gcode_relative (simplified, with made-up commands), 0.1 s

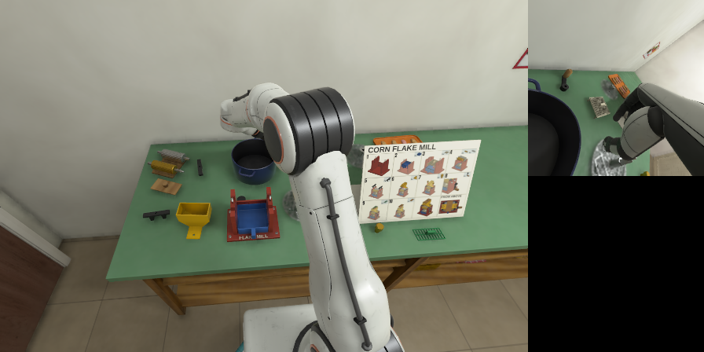R 664 -7 135, -12 -28 -95, 37 -90 22, 24, tips 22 34 177, 22 98 178, 9 62 105, -14 57 94, -30 56 84. Base. Head -5 48. Camera 21 150 767, 67 -6 -74, -9 -100 0

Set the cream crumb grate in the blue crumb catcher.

G91 G1 X5.6 Y-13.6 Z-4.6 A0.8 B0.5 C-3.6 S25.7
